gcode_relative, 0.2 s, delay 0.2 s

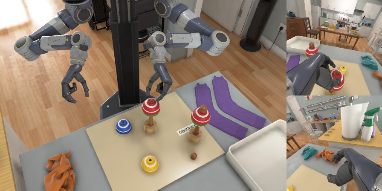R 482 -221 250, 62 34 -71, 47 -88 -1, 42, tips 15 18 124, 23 75 126, 7 76 125, -9 40 66, -22 39 60. L 511 82 248, 50 -52 -69, -73 -68 -2, 22, tips 15 -21 125, 15 -72 125, 7 -44 74, -10 -41 64, -22 -39 59. Base. Camera 1140 -35 1016, -64 8 -77, 12 99 0

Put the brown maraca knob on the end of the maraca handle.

T1 G91 G1 X0.0 Y0.0 Z0.0 A0.0 B0.0 C0.0 S42.5
T2 G91 G1 X-4.5 Y4.1 Z8.2 A0.0 B0.0 C0.0 S22.8
T2 M100 (ring) 0.0 1.0 0.8
